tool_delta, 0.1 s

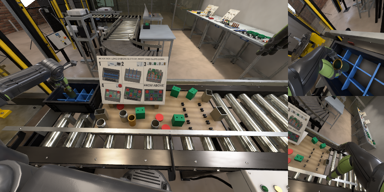R 356 122 244, 0 100 0, 18 0 98, 96, tips 15 -12 123, 21 106 124, 4 106 125, -13 107 122, -28 104 102. L -513 437 475, 0 100 -1, 85 -1 -53, 37, tips 15 -20 124, 24 -72 125, 6 -73 126, -10 -42 56, -22 -42 51. Base. Head 10 47. Camera 559, 0 73 68, 100 0 0

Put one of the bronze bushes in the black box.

R500500500500500500500t500500500 L500500508501500500485t503469491i498514496m499515495r500500500l501501501 B500500500
